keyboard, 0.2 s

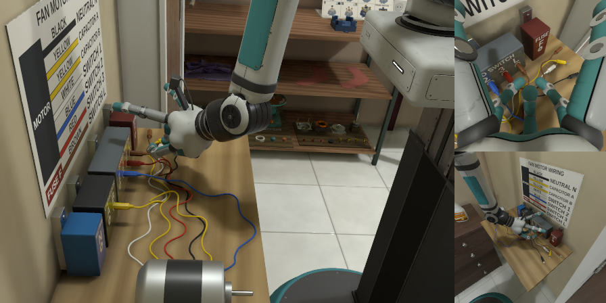R -112 473 778, -66 56 50, 72 67 19, 89, tips 0 -119 127, 112 -36 129, 11 15 147, 12 -17 93, -17 -6 146. Base. Camera 556, 4 53 85, 100 -7 0

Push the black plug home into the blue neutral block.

> d6 r1 w13 e8
